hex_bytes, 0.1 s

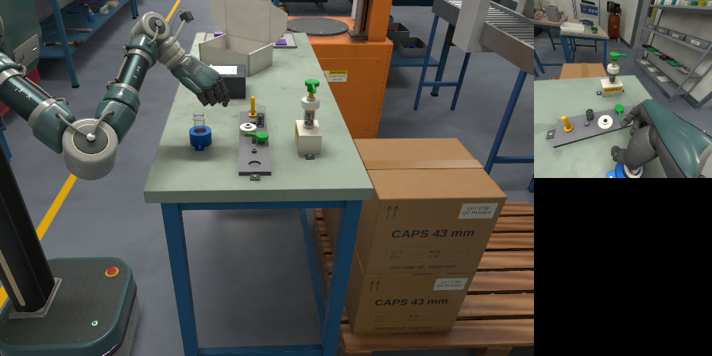R -122 440 1000, 24 90 36, 82 1 -57, 22, tips 14 21 124, 15 72 125, 6 44 74, -10 41 66, -22 39 60. Base. Camera 554, 1 56 83, 100 -2 0

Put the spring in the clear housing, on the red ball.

8CA8888A27F7816817C55800800800800800800800800800800800800800800800800800800
